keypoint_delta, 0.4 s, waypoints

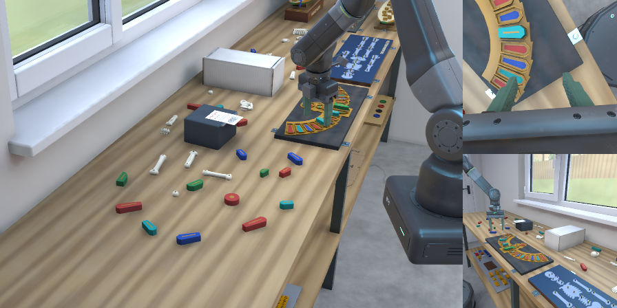R 268 752 1674, 9 99 11, 64 3 -77, 66. Base. Camera 833, 2 47 88, 100 -3 0

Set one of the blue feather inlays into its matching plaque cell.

R447518397488505480470501467
